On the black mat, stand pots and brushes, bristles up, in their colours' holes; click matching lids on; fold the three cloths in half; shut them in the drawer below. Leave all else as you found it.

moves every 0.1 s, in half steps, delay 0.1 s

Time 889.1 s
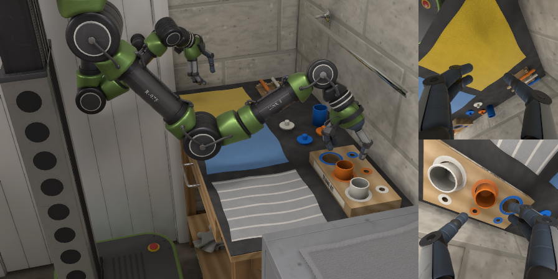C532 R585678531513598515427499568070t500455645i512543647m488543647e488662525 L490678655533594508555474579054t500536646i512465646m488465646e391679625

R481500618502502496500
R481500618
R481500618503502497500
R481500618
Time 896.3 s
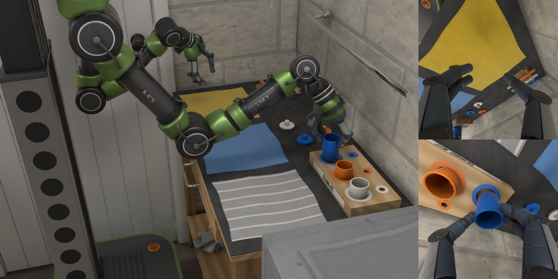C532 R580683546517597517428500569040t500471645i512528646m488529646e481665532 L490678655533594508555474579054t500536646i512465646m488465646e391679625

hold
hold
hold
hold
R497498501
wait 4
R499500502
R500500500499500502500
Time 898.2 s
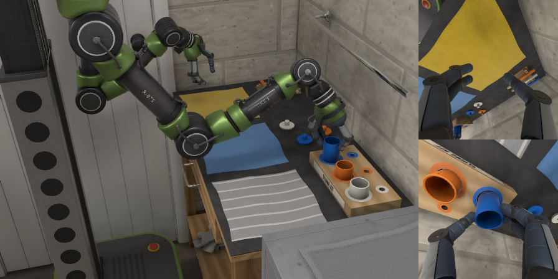C532 R580685546516597516428501569040t500471645i512528646m488529646e481666532 L490678655533594508555474579054t500536646i512465646m488465646e391679625

R498512499
R498512499
R498512499
R498512499
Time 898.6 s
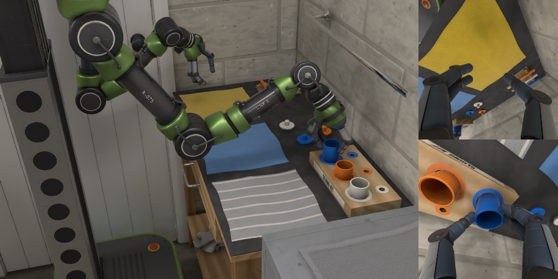C532 R580687546516597516428501569040t500471645i512528646m488529646e481666532 L490678655533594508555474579054t500536646i512465646m488465646e391679625

R498512499
R498512499
R498512499
R497512501
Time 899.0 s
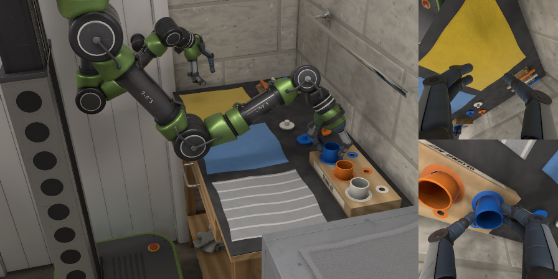C532 R580690546516597516428501569040t500471645i512528646m488529646e480667531 L490678655533594508555474579054t500536646i512465646m488465646e391679625

R497512501
hold
hold
R498502499
hold
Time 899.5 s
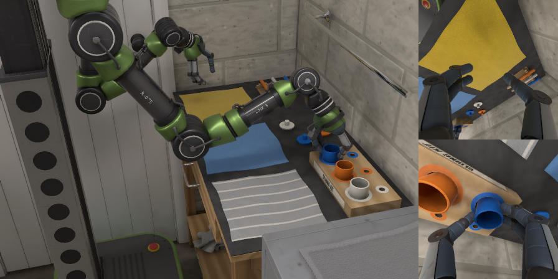C532 R580692546516597516428501569040t500471645i512528646m488529646e479667531 L490678655533594508555474579054t500536646i512465646m488465646e391679625

hold
Rt500508498i500494499m500494499
Rt500501500i500499500m500499500
Rt500499500i500501500m500501500
Rt500497500i500503500m500502500
Rt500497500i500504500m500503500
Rt500494500i500507500m500506500
Rt500492500i500508500m500508500
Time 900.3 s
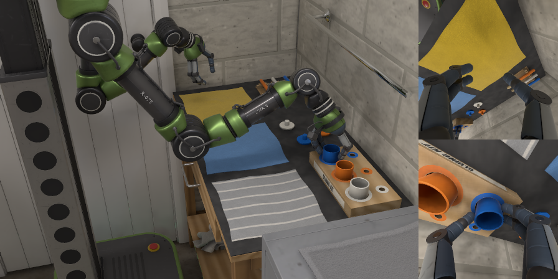C532 R580692546516597516428501569048t500467645i512532646m488532647e479667531 L490678655533594508555474579054t500536646i512465646m488465646e391679625

hold
Ri500504500
hold
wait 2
R498476499
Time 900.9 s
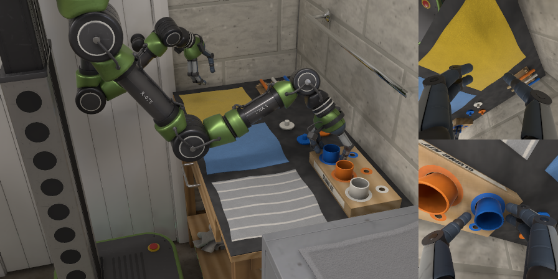C532 R580692546516597516428501569061t500461645i512538646m488539647e479667531 L490678655533594508555474579054t500536646i512465646m488465646e391679625

R495452502
R489426515500496500500
R482418532500492500500
R474438563501486498500
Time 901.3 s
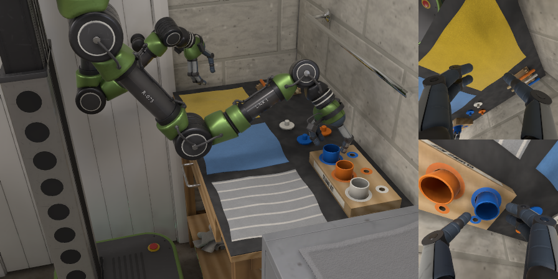C532 R579684548516597516427501569061t500461645i512539646m488539647e481666532 L490678655533594508555474579054t500536646i512465646m488465646e391679625

R465466587502480496500
R459488607502476496500
R457496612502476496500
R457498612502476496500
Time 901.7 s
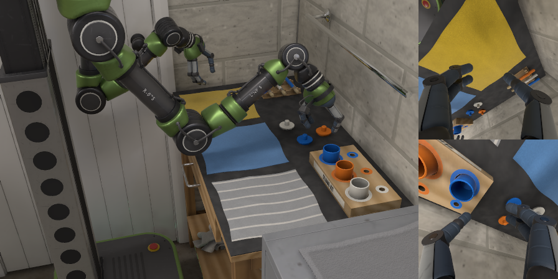C532 R573678565516597519419502558061t500460645i512539646m488539647e479666538 L490678655533594508555474579054t500536646i512465646m488465646e391679625

R457498612502474496500
R459498613502474496500
R459498613502474496500
R459498613502476494500
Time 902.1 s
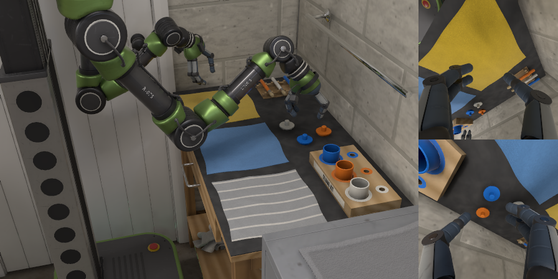C532 R566678584515597521411504546061t500460645i512539646m488539647e475666544 L490678655533594508555474579054t500536646i512465646m488465646e391679625

R457498612502476494500
R457500612502474494500
R457500612503474497500
R457500612503474497500
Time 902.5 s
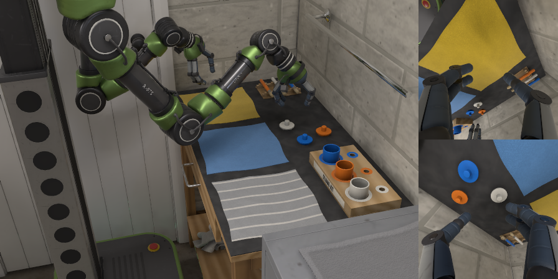C532 R560678602515596524406506534061t500460645i512539646m488539647e473666549 L490678655533594508555474579054t500536646i512465646m488465646e391679625

R457498612502474496500
R457500612502474496500
R459502613502474496500
R460510611503474497500
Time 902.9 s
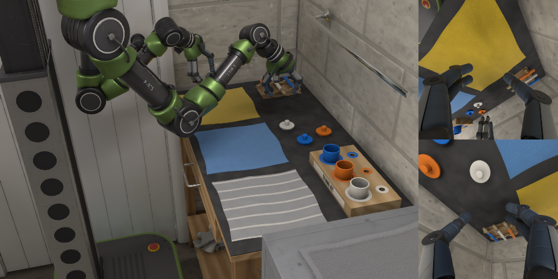C532 R552678624512596527402508517061t500460645i512539646m488539647e471663558 L490678655533594508555474579054t500536646i512465646m488465646e391679625

R458516610503472499500
R459520608503472499500
R459522608500470500500
R460520609500470500500
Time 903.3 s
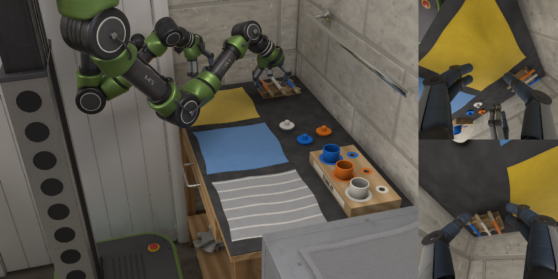C532 R545682643508595529400508501061t500460645i512539646m488539647e470659565 L490678655533594508555474579054t500536646i512465646m488465646e391679625

R460520609502472501500
R462518601503474499500
R467516588503476499500
R472512571503480499500
